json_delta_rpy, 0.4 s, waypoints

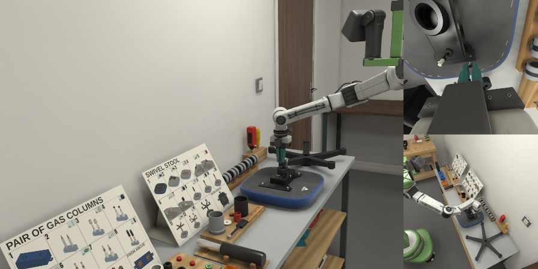R 896 -226 123, 0 0 -100, 100 -1 0, 10. Base. Camera 266 1416 729, 54 -81 -25, -84 -54 -6

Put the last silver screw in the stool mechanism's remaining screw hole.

{"arm": {"position": {"x": -0.1, "y": -0.2, "z": -13.8}, "rotation": {"roll": 0.1, "pitch": 0.0, "yaw": -0.1}, "grip": 0.00}, "base": {"forward": 0.0, "left": 0.1, "turn_left": 0.0}}
